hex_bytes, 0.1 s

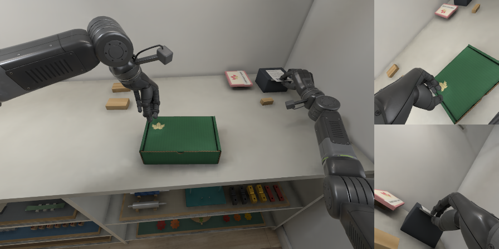R 427 375 649, -7 54 84, -5 -84 54, 0, tips 15 42 124, 24 56 126, 6 56 125, -9 40 59, -21 40 53. L -105 326 363, 3 94 -34, -19 -32 -93, 10, tips 15 -34 124, 21 -59 125, 4 -59 125, -12 -59 121, -28 -62 109. Base. Head 0 36. Camera 1275, 0 71 71, 100 0 0

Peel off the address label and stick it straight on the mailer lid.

8008077F9800800800FFF800800800800800800800800800800800800800800800800800800800800800E76800800800800800800800800800800800800800800800800800800800800
